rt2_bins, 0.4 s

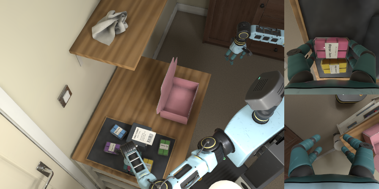R 437 -282 213, 0 0 -100, 0 100 0, 54, tips 19 -35 131, 19 35 131, -19 35 131, -19 -35 131. L 317 504 30, 0 0 -100, 55 -83 0, 78, tips 19 47 131, 19 -48 131, -19 -47 131, -19 47 131. Base. Camera -135 630 1517, 45 -23 -86, -56 -83 -7

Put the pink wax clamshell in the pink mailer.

0 128 128 128 128 128 128 132 128 128 128 128 128 128 128 128 128 128 128 128 121 120 175 129 128 146 110 128 128 128 128 128 128 128 128 128 128 128 128 128 128 128
